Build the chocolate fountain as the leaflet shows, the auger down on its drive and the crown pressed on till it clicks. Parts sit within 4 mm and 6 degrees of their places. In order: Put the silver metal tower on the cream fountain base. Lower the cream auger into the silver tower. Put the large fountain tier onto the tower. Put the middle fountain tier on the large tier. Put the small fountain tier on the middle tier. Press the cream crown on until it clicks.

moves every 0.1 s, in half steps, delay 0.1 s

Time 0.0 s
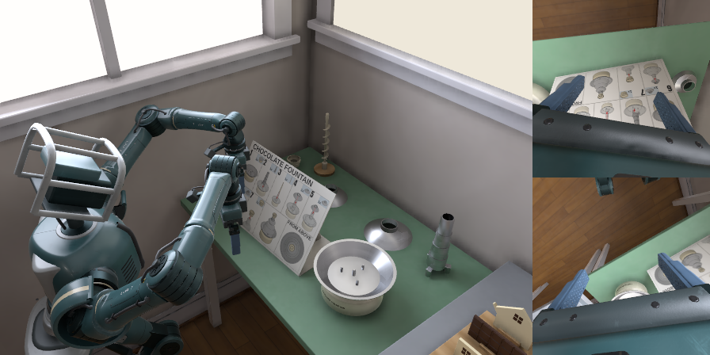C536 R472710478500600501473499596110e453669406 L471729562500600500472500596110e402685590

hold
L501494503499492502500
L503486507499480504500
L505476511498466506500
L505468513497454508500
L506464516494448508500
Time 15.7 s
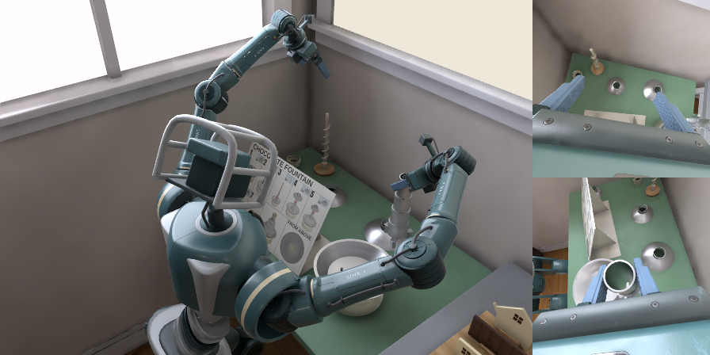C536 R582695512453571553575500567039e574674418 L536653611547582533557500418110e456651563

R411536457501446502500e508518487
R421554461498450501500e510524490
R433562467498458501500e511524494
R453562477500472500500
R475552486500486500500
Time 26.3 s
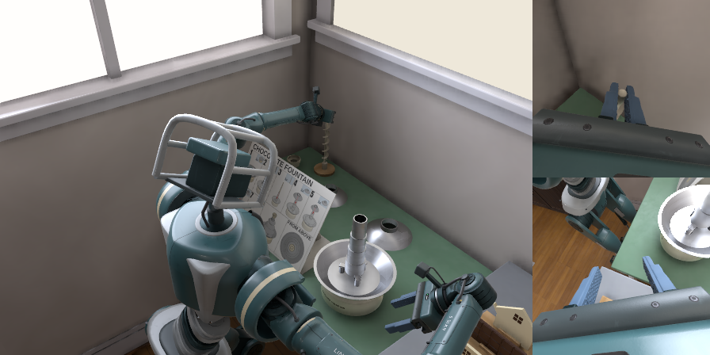C536 R568730429434571526537500593066e554705360 L555725666543549576587500451011e470693581

L502458499
L502436486500504500500
L503428460500510500500
L504430435500518500500
L505438414500524500500e435450506
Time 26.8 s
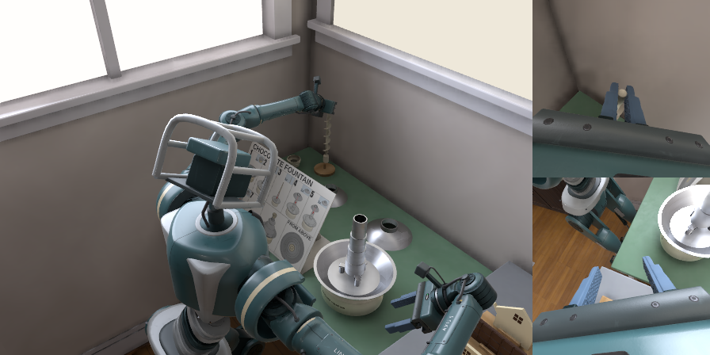C536 R568730429434571526537500593066e554705360 L556710658548549572583500445011e464684582

L508446400500528500500e435456503
L507452392500530500500e440466503
L506454388500530500500
L507452385500532500500
L508454384500532500500
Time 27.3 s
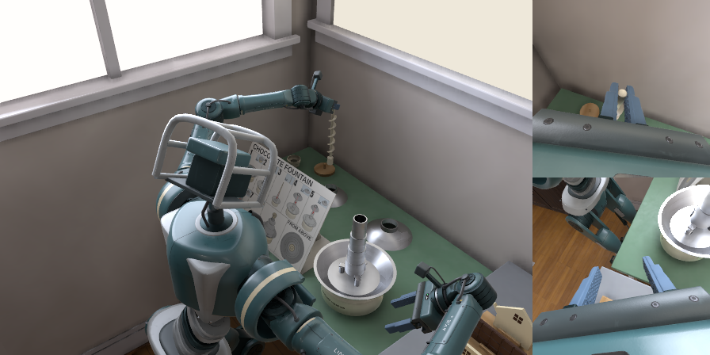C536 R568730429434571526537500593066e555705360 L558696629566549557565500424011e448675582

L508454384498532501500
L508454384498532501500e477478492
L507452385500532500500e483478490
L507454385500532500500e488482491
L507454385500532500500e493482490
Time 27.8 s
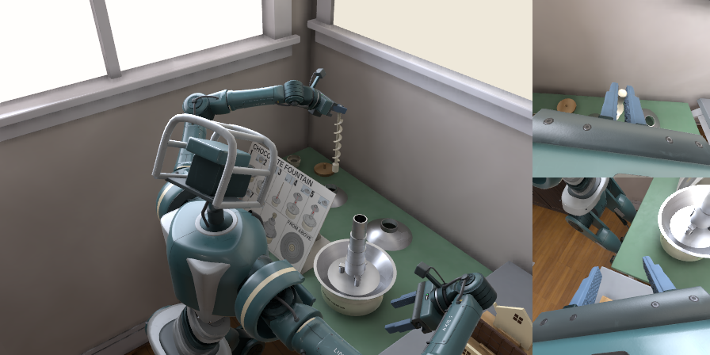C536 R568730429434571526537500593066e554705360 L560683598580549535540500409011e442670580

L507454385500530500500
L506452384500530500500
L504452385500532500500
L504454385500532500500
L505454386500532500500
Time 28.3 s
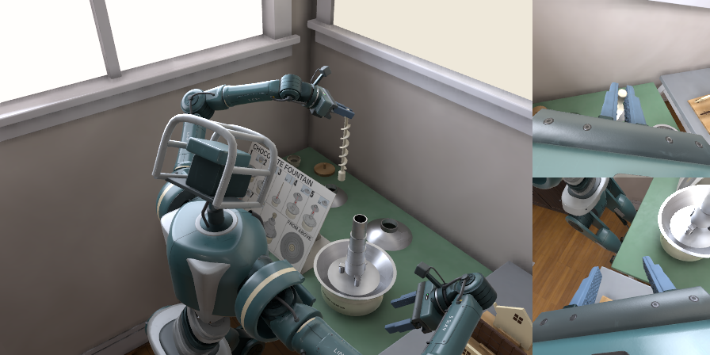C536 R568730429434571526537500593066e554705360 L561670567586549511513501401011e444665577

L504454385500532500500e523476480
L504452385499530498500e526474478
L502452386499530498500e530476477
L502454386500532500500e536478475
L502454386500532500500
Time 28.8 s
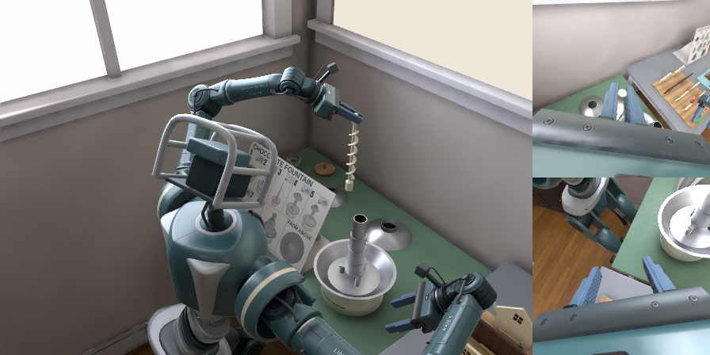C536 R568730429434571526537500593066e555705360 L562657535586549486483500401011e452659571

L502454386500530500500
L502456386500530500500
L502460392500530500500
L501468397499528498500
L498486414499524498500
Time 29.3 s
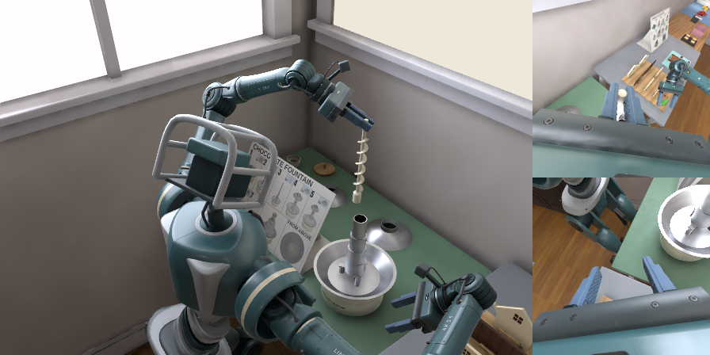C536 R568730429434571526537500593066e555705360 L563646505578549462457500410011e465654562

L499508438500518500500
L501514464500510500500
L501510484
hold
hold
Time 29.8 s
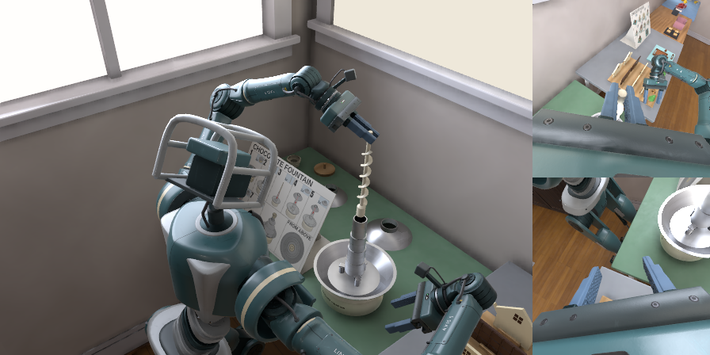C536 R568730429434571526537500593066e555705360 L563648495575549456449500414011e468654560

hold
hold
L498510501
L498522501
L500528500
L500530500e493506510
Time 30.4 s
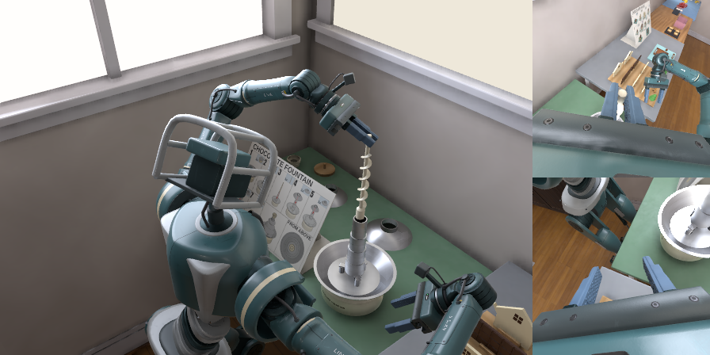C536 R568730429434571526537500593066e554705360 L563652496575549456449501414011e468656562

L500542500498502501500e491508514
L500554500e493512518
L500566500500500500500
L500574500
L498578501
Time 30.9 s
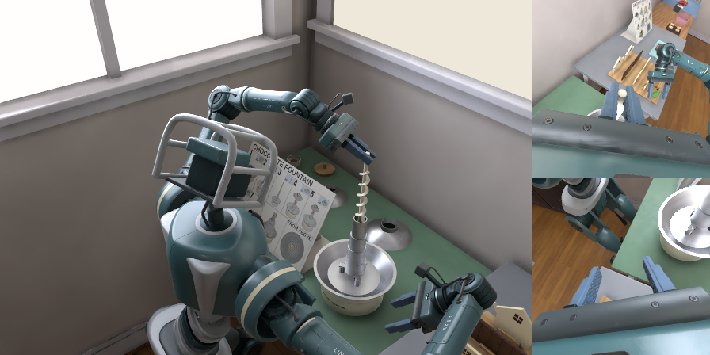C536 R568730429434571526537500593066e554705360 L563667496575549455449500414011e466659566

L498580501
L500578500
L500578500
L500580500
L498578501e501506502
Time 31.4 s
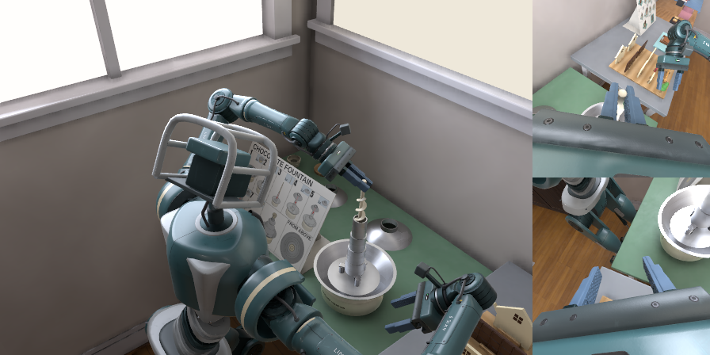C536 R568730429434571526537500593066e554705360 L563689496575549455449500414011e466663570

L498568501e503502500
L499556498e506504501
L499534498e504502499
hold
hold
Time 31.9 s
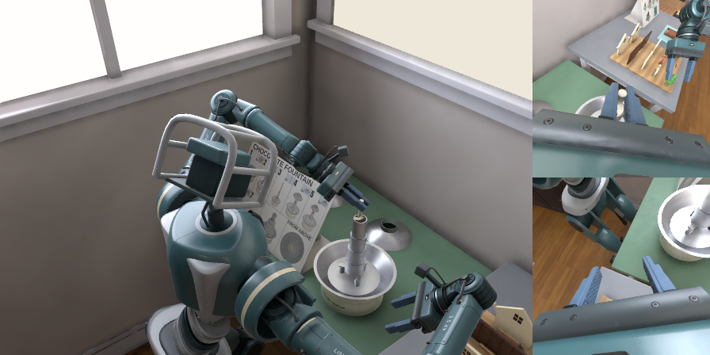C536 R568730429434571526537500593066e554705360 L563701496575549455449500414011e466664570

hold
L500500500
L502504499
L503508500
L503510500
L502510499
L502510499
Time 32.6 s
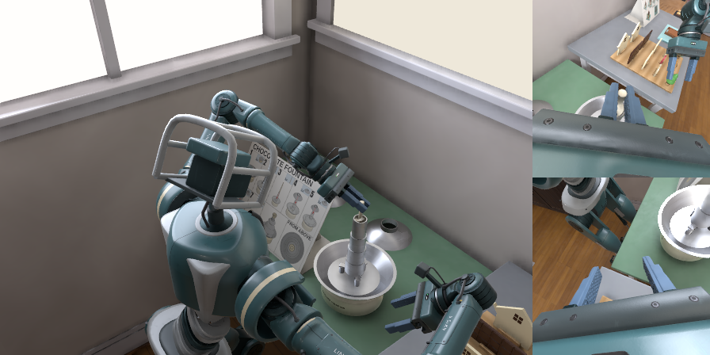C536 R568730429434571526537500593066e555705360 L563703495575549455449500414011e467664570

L500512500
L500512500
L500510500
L500510500
L500510500
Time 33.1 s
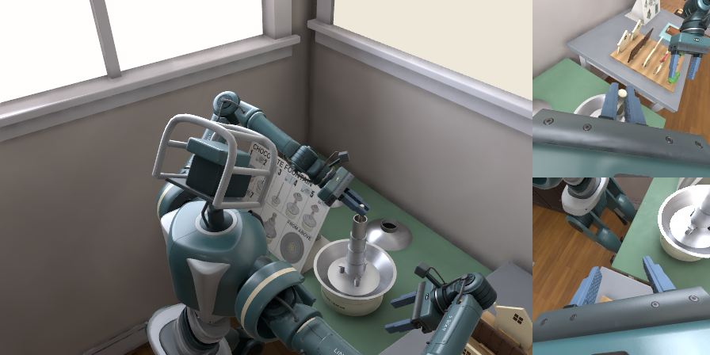C536 R568730429434571526537500593066e554705360 L564706495575549455449501414011e468665570

L500510500
L500510500
hold
hold
R506506528501508502519 L500502500498500501528
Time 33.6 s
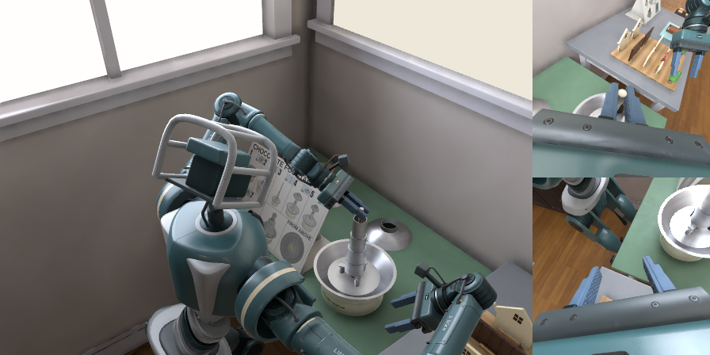C536 R568730429434571526537500593066e554705360 L564708495575549455449501414011e469666571

R514514562501518502500
R522522593501526504500 L501502502500500500500
R526526612501530504500e541480545 L497498502
R529528623502534503500e543480551 L481486512
R533528628504536502500e543480558 L461474524
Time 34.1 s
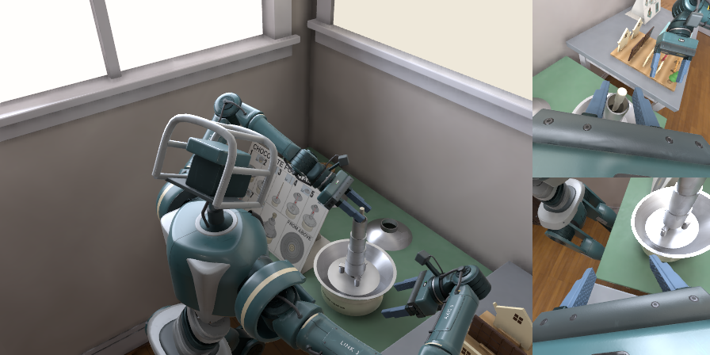C536 R573735451439568540555501583085e564701369 L563708496575549455449500414039e467666571

R533528628505536504500 L446470538e428496524
R534528627505536504500 L441470549e419508533
R533530625504536502500 L445480566e417534542
R533528628504536502500 L449494583e415556546
R536528628504536502500 L453504595
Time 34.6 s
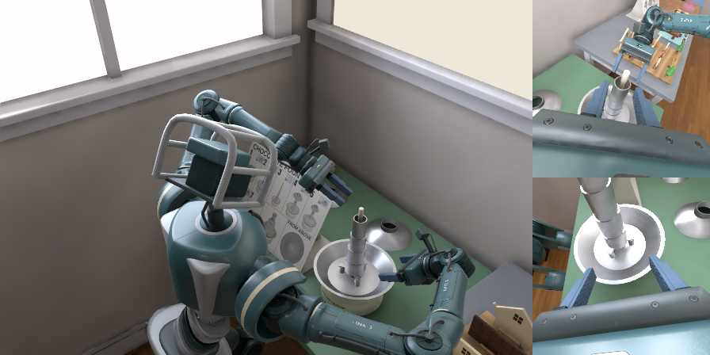C536 R582743485453564560579500562085e574699388 L549701510575549456449500414039e445672581

R537530627506536501500 L457506599
R536528625506536501500 L459510603
R536528625506536501500 L460512607
R536528625507536500500 L458514608
R536528623507536500500 L458514608
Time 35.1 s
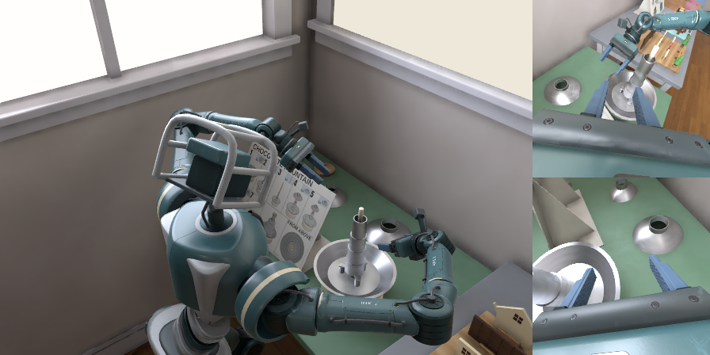C536 R591751519473560575594500533085e581701412 L536704538575549455449500414039e424691587

R534528617504534499500 L458514608e437538492
R532530611504532499500 L458512608502500499500e444528489
R528532601506526498500 L460512607e457524489
R524536589504522499500 L462512603500500500500e468520491
R516538568503516500500 L469510583e481512494
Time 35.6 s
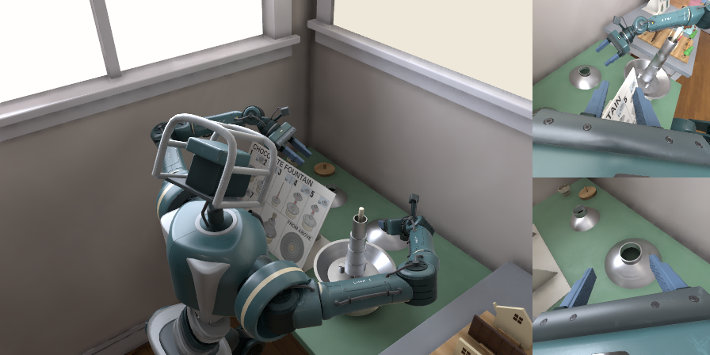C536 R599759549494557582600500507085e578706438 L525707567575549455449500414039e410700584

R507536547502508499500 L479508558
R504522525 L489504528
hold
hold
hold
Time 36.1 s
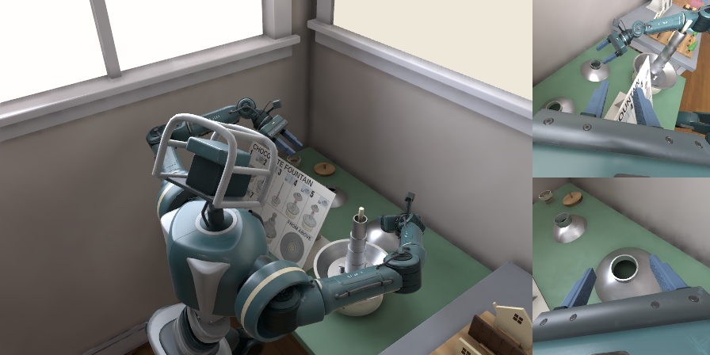C536 R601765558499556583600500501085e576711445 L520709578575549455449500414039e409701584

R500520513
R498538527
R497544532 L501500502
R500540530
R499536526
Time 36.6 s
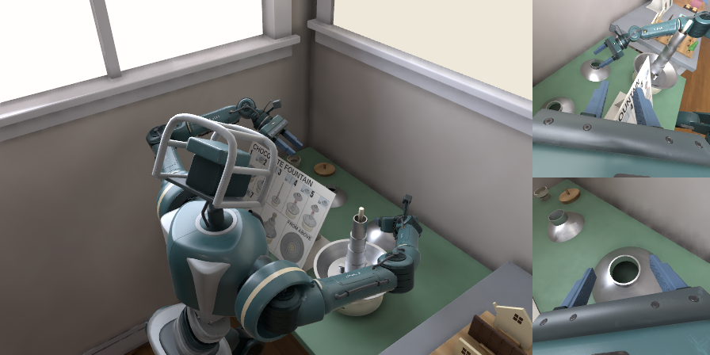C536 R600773563499556583600500501085e572719453 L520709578575549455449500414039e409701584

R500530520
R498518511
hold
hold
hold
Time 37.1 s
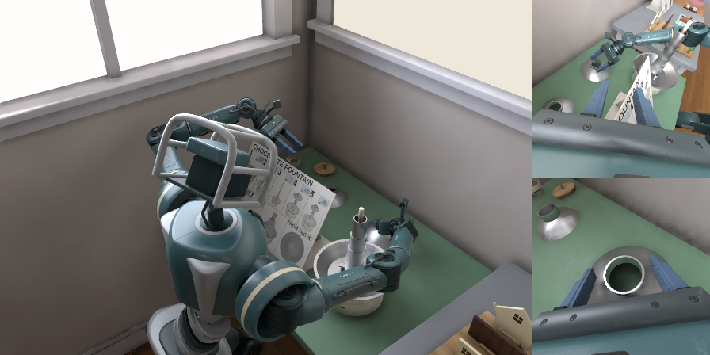C536 R600778566499556583600500501085e568724457 L521709578575549455449500414039e409701584

R503500500502500499460
R500500500502500499460
R500500500500500500460
R500500500500500500460
R500500500500500500460
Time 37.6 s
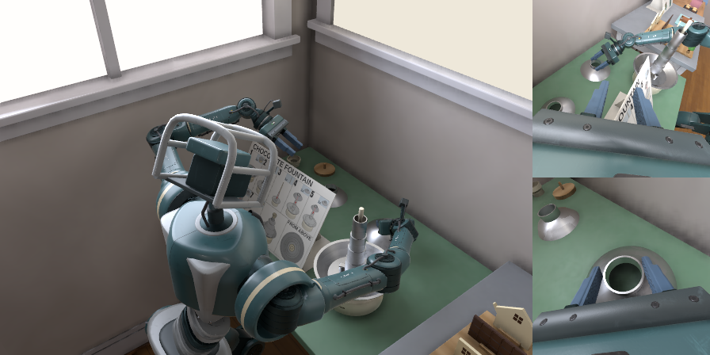C536 R600778566499556583600500501057e568724457 L521709578575549455449500414039e409701584

R500500500500500500490
R500500500500500500490
R500500500500500500490
R500486500
R500462500
R502434499
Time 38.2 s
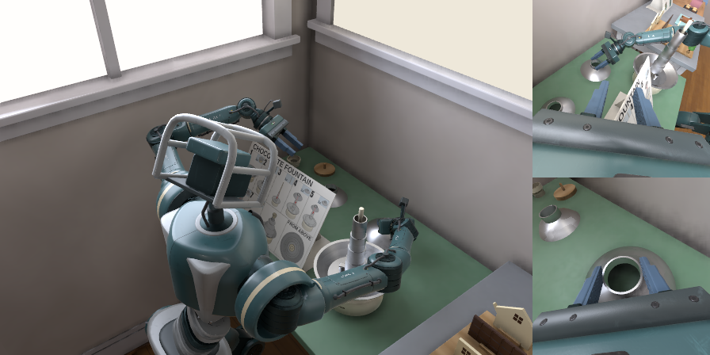C536 R600774566499555583600500501057e570721456 L521709578575549455449500414039e409701584

R499418496
R494410492498496501500e517424482
R492408489498494501500
R490404483500492500500
R487404480500490500500
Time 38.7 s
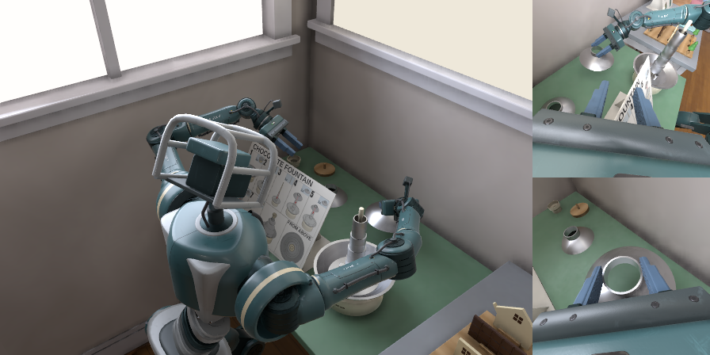C536 R599750564496556583600500505057e574702450 L520709578575549455449500414039e409701584

R484404475500488500500
R478402471500486500500
R474400465501484502500
R469402458501480502500
R468402454500478500500
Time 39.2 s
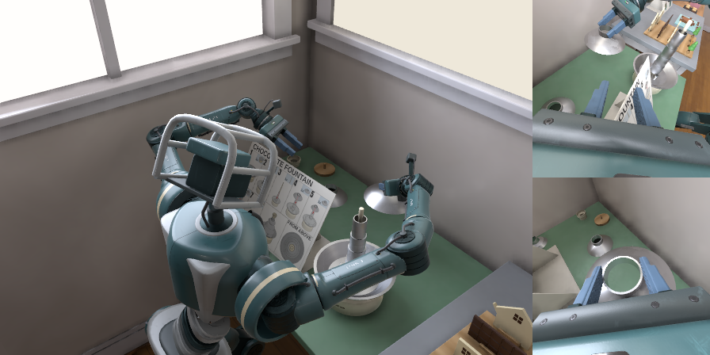C536 R592724555484556582598500519057e576688439 L521709578575549455449500414039e409701584

R467404452500478500500
R466402451500476500500e495460466
R465404449500474500500e493460470
R461408444500474500500
R458414437500472500500
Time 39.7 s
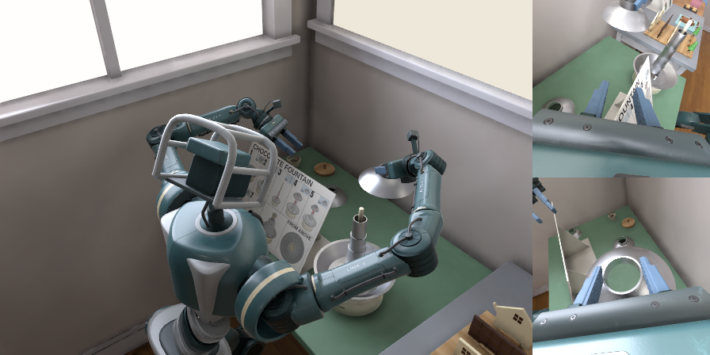C536 R583698541467556576591499540057e575678429 L521708578575549455449500414039e409700584

R451428427498466501500
R445444416498460501500
R441464407500458500500
R436488401500456500500e503506448
R437508402501456502500e504514445
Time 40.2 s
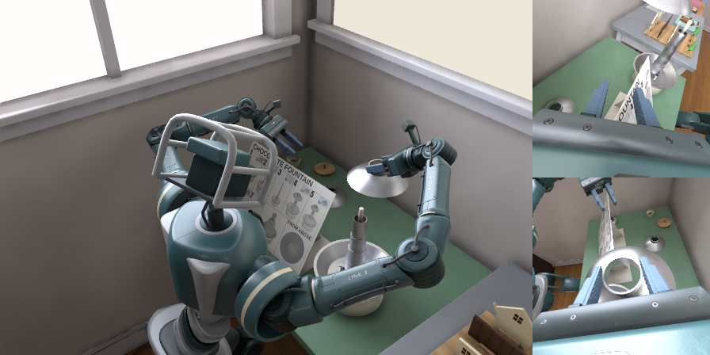C536 R568685517443557559572499570057e575676417 L521709578575549455449500414039e409701584

R442522409500458503500
R454534425498464501500
R467546445500474500500
R481556467500484500500
R492560486
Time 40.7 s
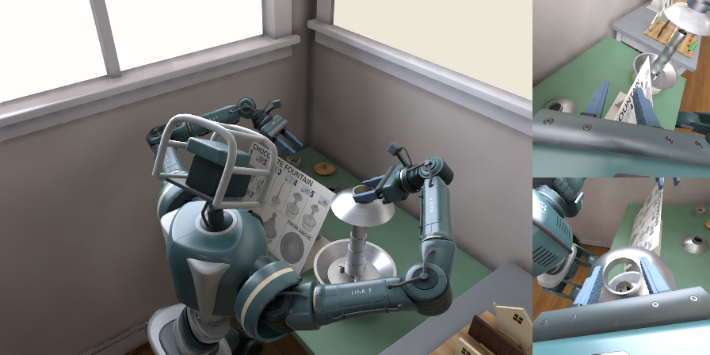C536 R557695499429557542550498587057e576683406 L520709578575549455449500414039e409701584

R498558497
R500554500e504518492
R500538500e501506494
R500518500e500502497
hold
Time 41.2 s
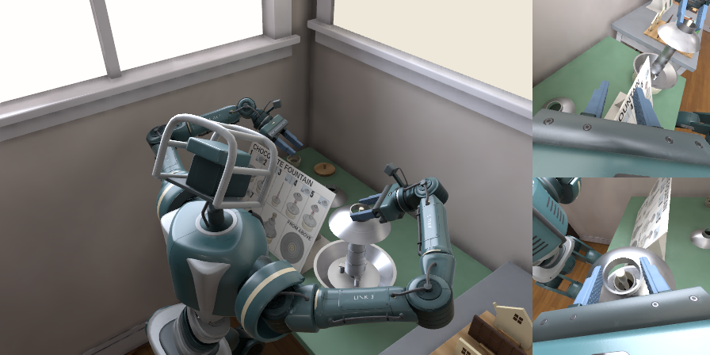C536 R556707499429557541549499587057e577687404 L521709578575549455449500414039e409701584

hold
hold
R500516497
R500534497501500502500
R500548497
R502554499
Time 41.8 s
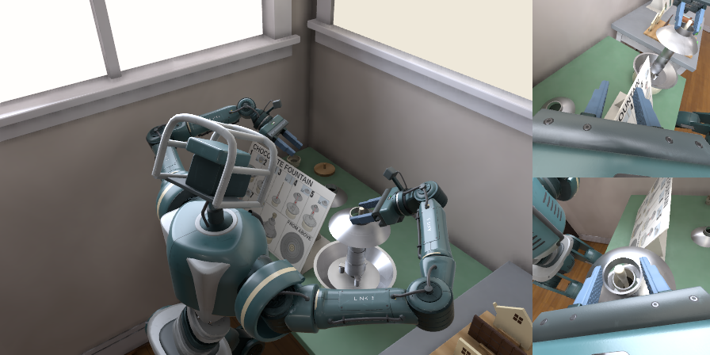C536 R556712499428556541549499587057e578690403 L521709578575549455449500414039e409701584

R500556500
R498554501
R499554498
R499552498e502514499
R500550500
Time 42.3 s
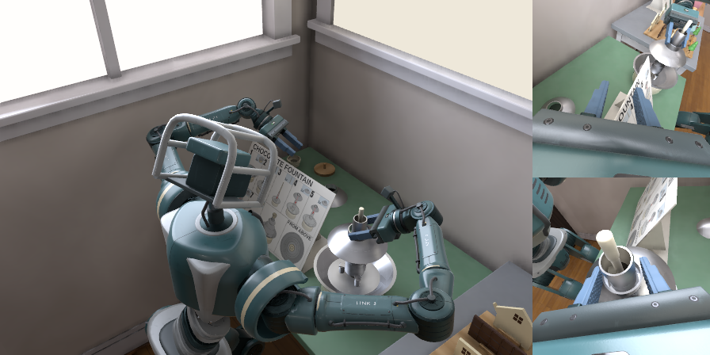C536 R556727498428556541549499587057e579696402 L521709578575549455449500414039e409701584

R500540500
R500524500
R502508499
hold
hold
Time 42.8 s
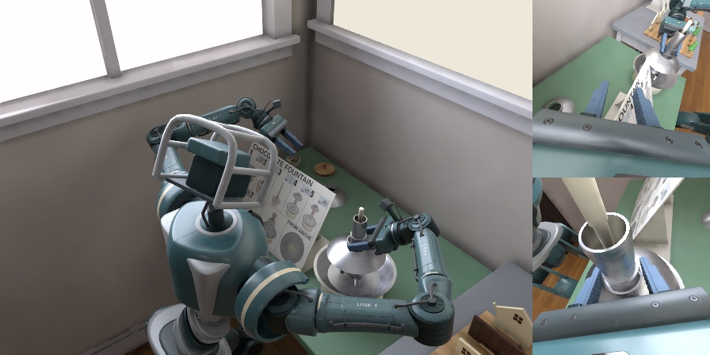C536 R557734498428556541549499587057e579698402 L521709578575549455449500414039e409701584

hold
R501502502
R501508502
R500510500
R500510500
R500510500
R500510500
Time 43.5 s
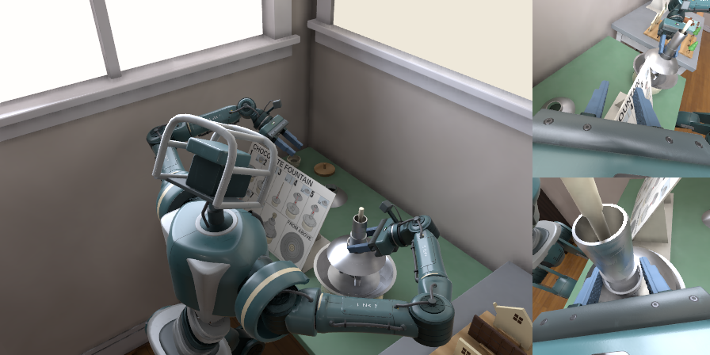C536 R557736499428556542549499587057e579700403 L521709578575549455449500414039e409701584

hold
hold
hold
R500514500
R500530500
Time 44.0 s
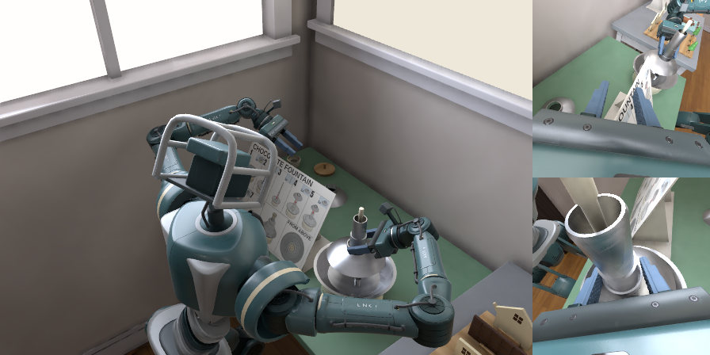C536 R557737499428556541549499587057e579700403 L521709578575549455449500414039e409701584

R500538500
R500536500
R499528498
R499522498
hold
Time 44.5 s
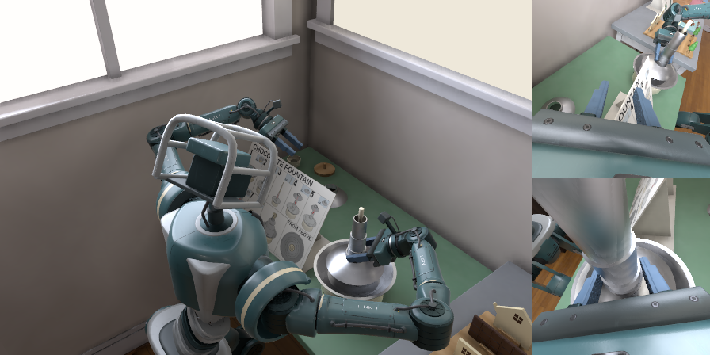C536 R557746499428556542549498587057e580704403 L521709578575549455449500414039e409701584

hold
hold
R500502500500500500528 L510492527501490502500
L520484557502480503500
L529476586502470506500
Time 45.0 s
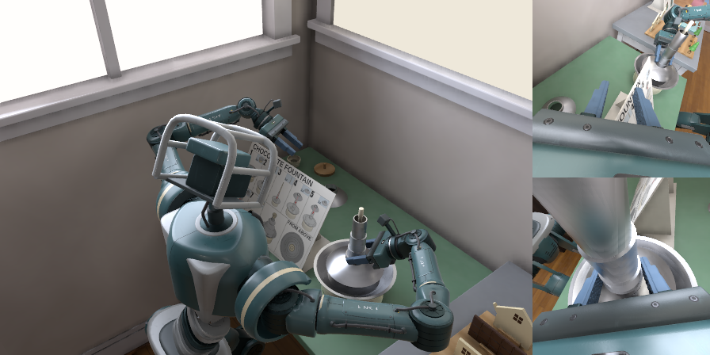C536 R557747499429556542549498587062e580705403 L522707582577550459453500412039e411700584

R503496498 L532472601503464508500
R522486486e498486494 L529474588503468508500
R544474475 L521480564502476506500e525476504
R558464464 L511490534
R565460457 L504496512502496499500
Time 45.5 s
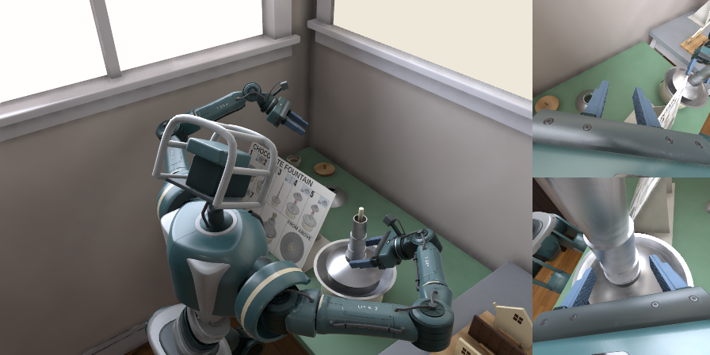C536 R563744495429556542549498587085e579702400 L528701603581555481477499403039e418695586

R568458444 L501500502502498499500
R570460433
R572462426
R569464426e493486480
R556470438
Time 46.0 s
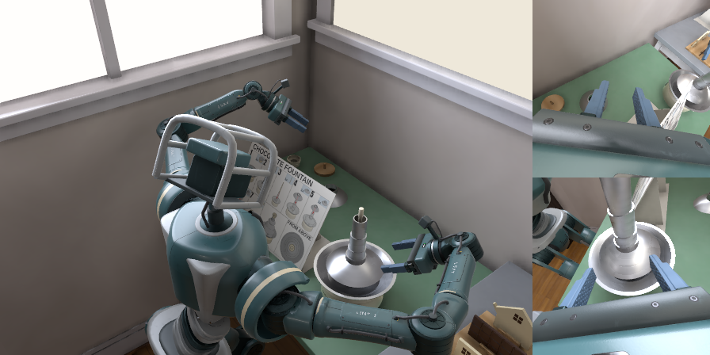C536 R582733478429556542550498587085e577700393 L529701603582555482478500402039e418695586

R541478455
R522490476
R507498492
hold
hold
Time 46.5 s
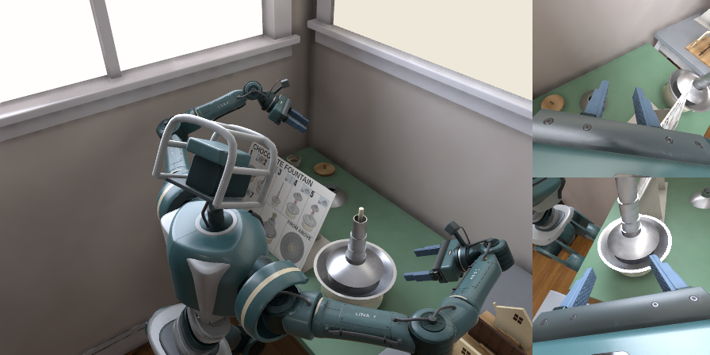C536 R590729469429556542549498587085e576699392 L529701603582555482478500402039e418695586

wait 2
B498502497
B495506491
B492510483
B489514477
B486518471
